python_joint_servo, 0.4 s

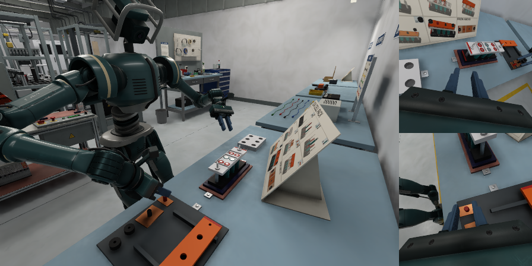R joints 19 76 -36 104 -66 57 -70, 406 -293 49, 17 66 -73, 97 -24 0, 30. L joints 22 48 -30 126 54 -57 -163, 460 126 123, 55 -59 -59, -61 -77 19, 28. Torso joints 424. Base. Camera 714 -645 428, -42 82 -38, 89 46 1
right.servo_j([0.334, 1.323, -0.620, 1.821, -1.159, 0.993, -1.222])
right.gripper.move(0.030)
left.servo_j([0.390, 0.840, -0.529, 2.204, 0.950, -0.995, -2.846])
left.gripper.move(0.028)
torso.move(0.424)
base.move(0.000, 0.000, 0.000)

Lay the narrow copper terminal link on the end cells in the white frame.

right.servo_j([0.321, 1.291, -0.639, 1.809, -1.192, 0.963, -1.221])
right.gripper.move(0.021)
